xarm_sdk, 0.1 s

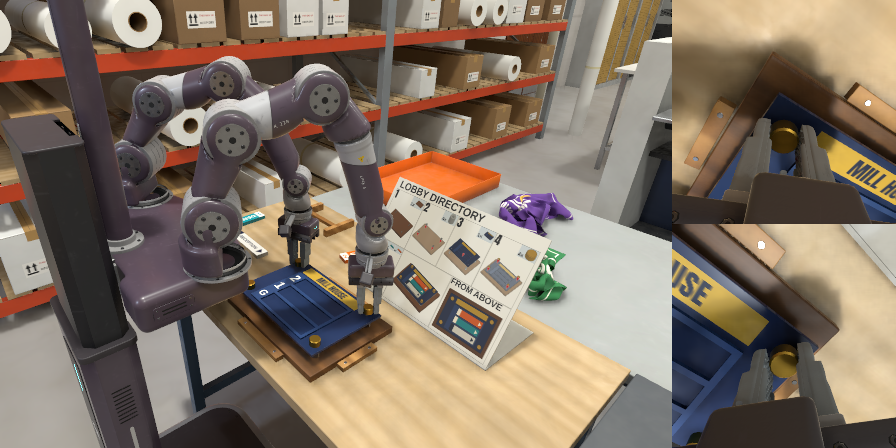R 339 -332 73, 0 0 -100, 77 -64 0, 24. L 336 -75 69, 0 -1 -100, 39 -92 1, 24. Base. Camera -257 -897 714, 58 67 -47, 76 -65 2
right.set_servo_cartesian([338.8, -332.0, 72.9, 179.7, 0.0, 50.2])
right.set_gripper_position(216)
left.set_servo_cartesian([336.1, -75.1, 68.9, 179.6, -0.1, 22.7])
left.set_gripper_position(216)
base.move(0.0, 0.0, 0.0)

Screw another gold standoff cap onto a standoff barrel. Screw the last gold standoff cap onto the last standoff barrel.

right.set_servo_cartesian([338.1, -331.5, 71.0, 180.1, 0.1, 50.2])
right.set_gripper_position(0)
left.set_servo_cartesian([336.3, -75.4, 67.3, 179.6, 0.0, 22.7])
left.set_gripper_position(12)
base.move(0.0, 0.1, 0.0)
